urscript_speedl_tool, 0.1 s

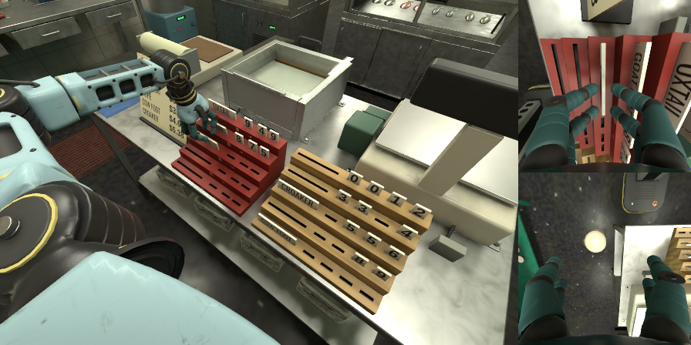R 534 260 -93, 0 100 0, -78 0 63, 112, tips 19 -66 131, 19 66 131, -19 66 131, -19 -66 131. L -167 466 550, 14 97 17, 61 -22 76, 15, tips 19 16 130, 19 -16 131, -19 -16 131, -19 16 131. Base. Head 39 50. Camera 600, 0 77 64, 100 0 0

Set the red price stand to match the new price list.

speedl(in_tool([0.000, 0.000, 0.000, 0.00, 0.00, 0.00]), a=5) # right
rq_move(0) # right
set_thumb([0.000, 0.000, 0.000]) # right
set_index([0.000, 0.000, 0.000]) # right
set_middle([0.000, 0.000, 0.000]) # right
set_ring([0.000, 0.000, 0.000]) # right
speedl(in_tool([-0.236, 0.028, -0.028, 0.00, 0.00, 0.00]), a=5) # left
rq_move(232) # left
set_thumb([0.000, -0.011, 0.000]) # left
set_index([0.000, 0.026, -0.005]) # left
set_middle([0.000, 0.021, -0.005]) # left
set_ring([0.000, -0.025, -0.005]) # left
set_base([0.000, 0.000, 0.00])
set_head([0.00, 0.00])
